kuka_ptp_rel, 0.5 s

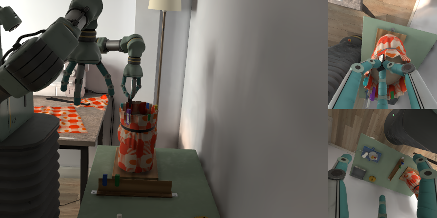R joints 123 33 -75 107 -107 142 119, 356 -139 477, 0 0 -100, 0 100 0, 142, tips 0 -82 147, 71 41 147, -71 41 147. L joints 127 69 -117 92 -117 123 26, 435 473 312, -3 -4 -100, 68 73 -5, 7, tips 0 9 144, 11 -5 146, -11 -6 145. Torso joints 337. Base. Camera 581 -1113 751, 1 95 -30, 100 2 8

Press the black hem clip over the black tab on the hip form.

R: PTP_REL {A1 0.12, A2 -0.09, A3 -0.15, A4 -0.27, A5 -0.04, A6 0.07, A7 -0.24}
L: PTP_REL {A1 -0.83, A2 0.37, A3 -1.69, A4 0.75, A5 1.60, A6 -3.76, A7 2.03}
L: GRIP(4.9)
L: SET_index({index_x -0.8, index_y -1.1, index_z -0.9})
L: SET_middle({middle_x 0.8, middle_y -1.1, middle_z 0.1})
SET_torso({t1 -0.9})
